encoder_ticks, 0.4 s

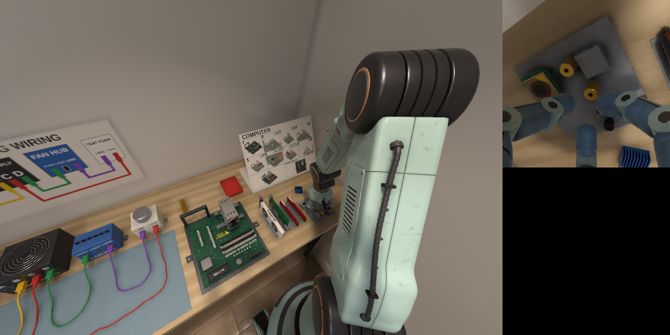R joints 38 21 131 -27 15 -42, 270 -284 60, 0 -24 -97, 86 49 -12, 22, tips 0 -19 147, 16 9 147, -16 10 147. Torso joints 292. Base. Camera 43 172 697, 63 -33 -70, -47 -88 0
2479,2283,3544,1744,2223,1566,22,0,-19,147,16,9,147,-16,10,147,292,0,0,2048

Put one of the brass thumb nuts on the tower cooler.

2479,2334,3539,1645,2184,1668,22,0,-19,147,17,10,147,-17,9,147,292,0,0,2048
